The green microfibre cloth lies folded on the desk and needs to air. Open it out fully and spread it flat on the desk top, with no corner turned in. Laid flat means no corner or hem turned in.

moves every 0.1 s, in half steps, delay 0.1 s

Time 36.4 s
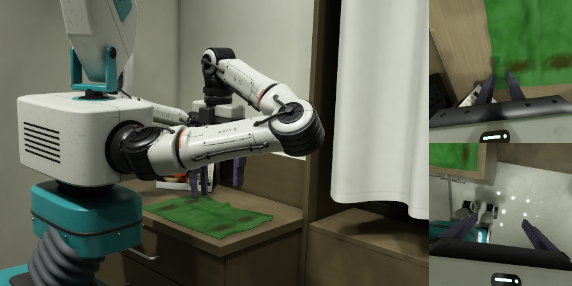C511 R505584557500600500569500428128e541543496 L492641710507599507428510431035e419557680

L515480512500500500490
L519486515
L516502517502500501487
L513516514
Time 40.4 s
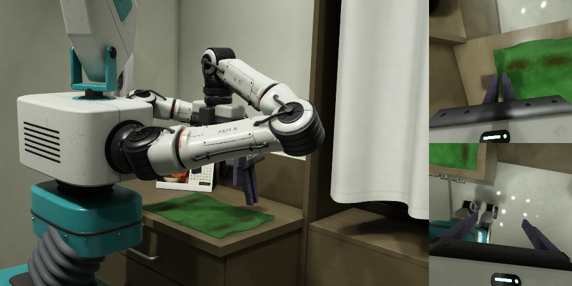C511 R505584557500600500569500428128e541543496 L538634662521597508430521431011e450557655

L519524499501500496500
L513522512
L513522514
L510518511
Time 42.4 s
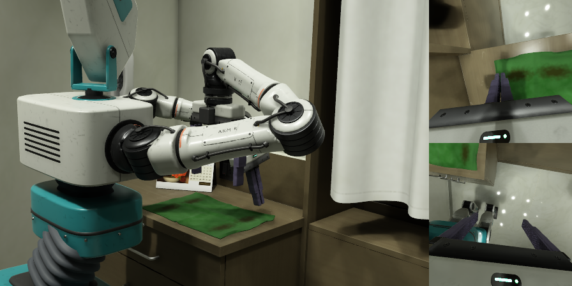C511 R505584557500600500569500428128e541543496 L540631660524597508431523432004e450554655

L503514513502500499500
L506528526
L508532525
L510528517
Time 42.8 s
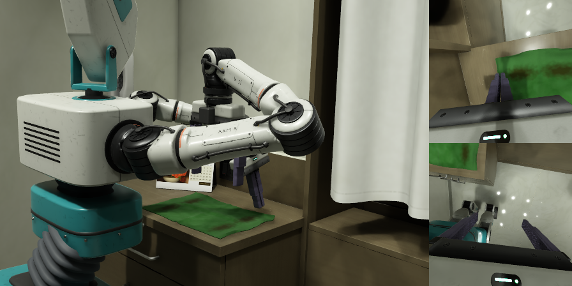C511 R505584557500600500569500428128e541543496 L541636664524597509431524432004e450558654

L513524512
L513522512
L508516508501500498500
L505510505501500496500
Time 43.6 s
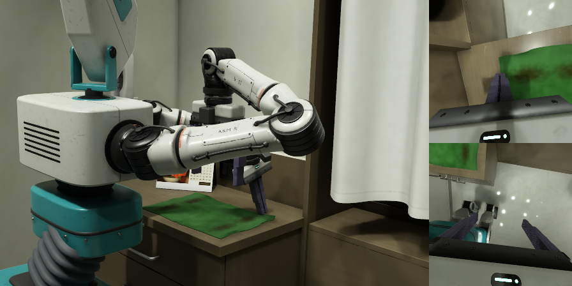C511 R505584557500600500569500428128e541543496 L544641666526596509431525432004e453563651

L514494487501500496500
L522494481504500493500
L523498477504500493500
L522500479
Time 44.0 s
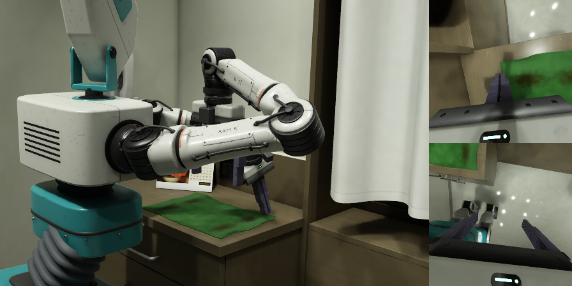C511 R505584557500600500569500428128e541543496 L548640663530595511432529432004e454562649

L516504488501500498500
L508508492
hold
hold
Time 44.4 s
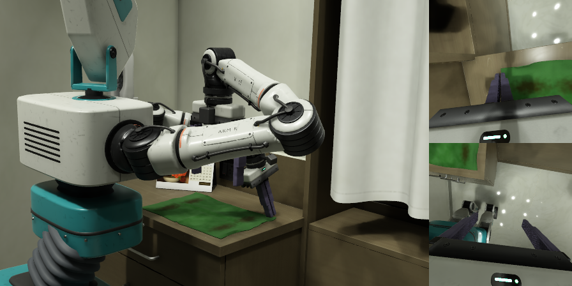C511 R505584557500600500569500428128e541543496 L550641661531595511433530433004e455564646

L500490500
L498476499
L477458492
L455446482
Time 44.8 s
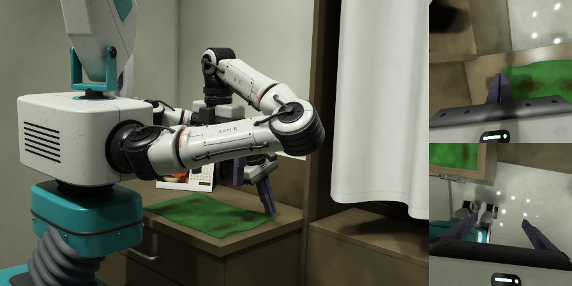C511 R505584557500600500569500428128e541543496 L548636660531594511433530433004e453559650

L456454485
L477478492
hold
hold
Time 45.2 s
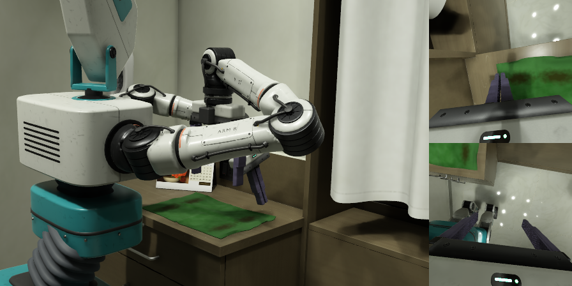C511 R505584557500600500569500428128e541543496 L542630658531594511433530433004e448552657

L500500500
L484492500500500500509
L455478499499496502500
L426464499501494504521
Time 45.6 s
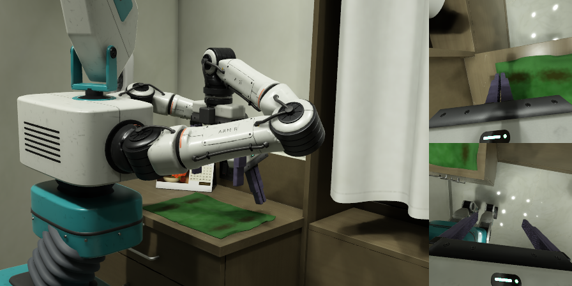C511 R505584557500600500569500428128e541543496 L538628658530595512433530432007e444549660

L406454496501492504500e435432543
L396450496501490504513e426426539
L389448496500490506500e423436534
L389448496500490508512
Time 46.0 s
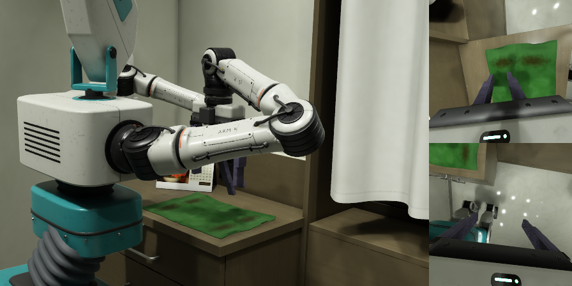C511 R505584557500600500569500428128e541543496 L516617657527595515437529428038e429534669

L392448495500492508500
L392448495500492508513
L392448495500490506500
L402452497500490506507
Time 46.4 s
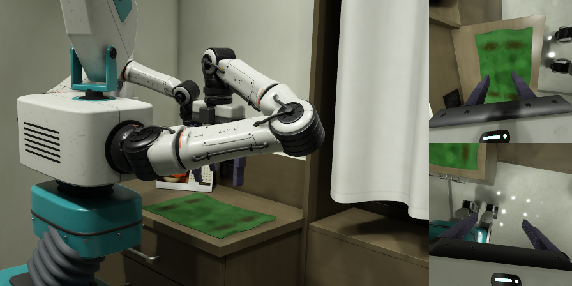C511 R505584557500600500569500428128e541543496 L493606656522596517441527424063e410525673

L418462497500492506500
L447476497e461482500
L478490498499498504500
hold
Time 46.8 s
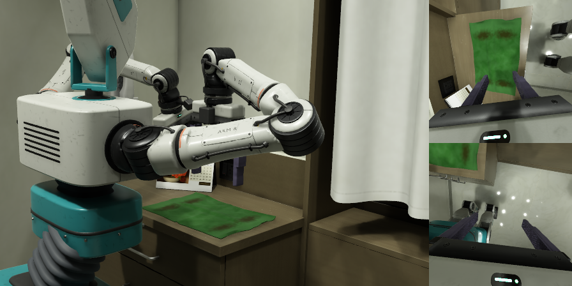C511 R505584557500600500569500428128e541543496 L480600655520596518443526422070e400521674

hold
hold
hold
hold
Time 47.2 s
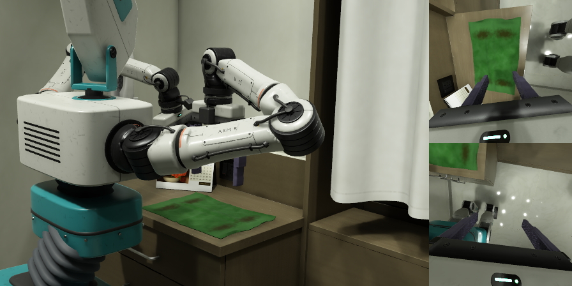C511 R505584557500600500569500428128e541543496 L481600655519597518443526422070e401521674

L500500500
hold
hold
hold
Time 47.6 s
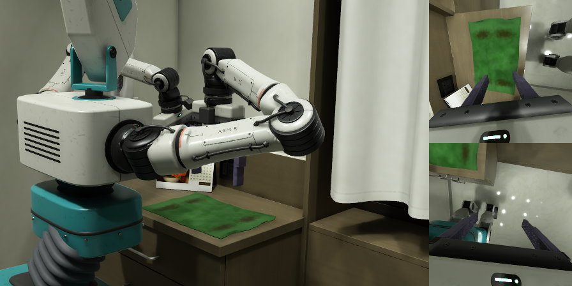C511 R505584557500600500569500428128e541543496 L481600655519597518443525422070e401521674

hold
hold
hold
hold
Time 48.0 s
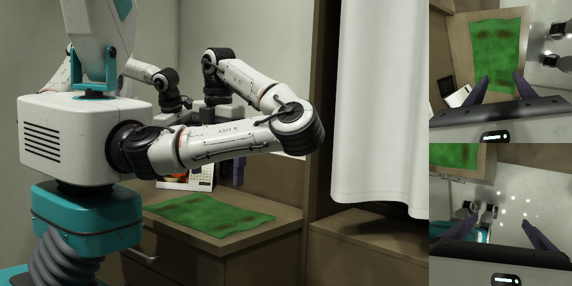C511 R505584557500600500569500428128e541543496 L481600655519597518443525422070e401521674

done
